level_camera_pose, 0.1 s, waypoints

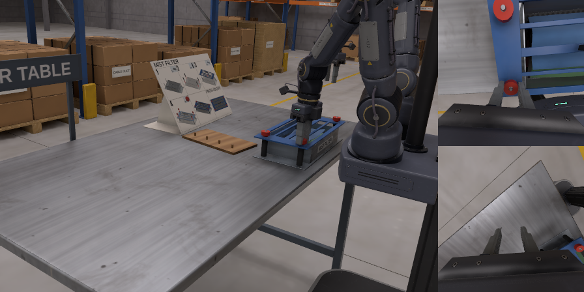R 512 298 1829, 0 100 0, 39 0 -92, 39. L 286 399 1247, -2 100 1, 67 1 74, 27. Base. Camera 491, 2 33 94, 100 -5 0
R628574707500600500539500408039 L572600562498600501567501574027 B500500500

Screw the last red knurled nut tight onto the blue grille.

R628574707500600500540500408039 L572600562498600501566500575042
